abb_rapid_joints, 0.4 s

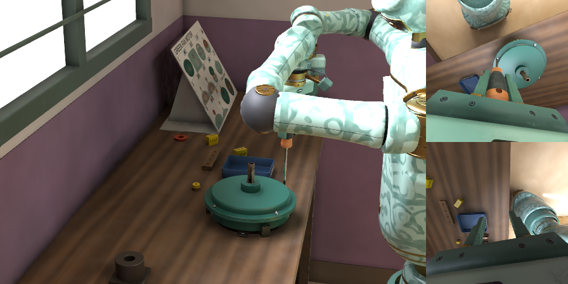R joints 117 75 -91 132 -119 120 -83, 380 -310 191, 0 0 -100, -99 -17 0, 52. L joints 104 7 -78 108 140 -128 -66, 387 -26 200, 2 1 -100, 56 83 2, 31. Torso joints 234. Base. Camera 243 1558 801, 19 -91 -37, -98 -21 1
T_ROB_R: MoveAbsJ [117.3,75.1,-91.1,132.0,-119.2,119.8,-82.9], vmax, fine, tool0;
T_ROB_R: g_MoveTo 52.3;
T_ROB_L: MoveAbsJ [104.5,7.3,-77.5,108.2,140.5,-128.2,-66.5], vmax, fine, tool0;
T_ROB_L: g_MoveTo 31.5;
Set_torso [233.7];
Set_base [0.0,0.0,0.0];

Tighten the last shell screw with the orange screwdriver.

T_ROB_R: MoveAbsJ [117.4,75.1,-91.1,132.0,-119.2,119.9,-82.9], vmax, fine, tool0;
T_ROB_L: MoveAbsJ [114.7,8.7,-86.3,107.8,139.2,-112.7,-28.0], vmax, fine, tool0;
T_ROB_L: g_MoveTo 22.6;
Set_base [-0.2,-0.1,0.0];
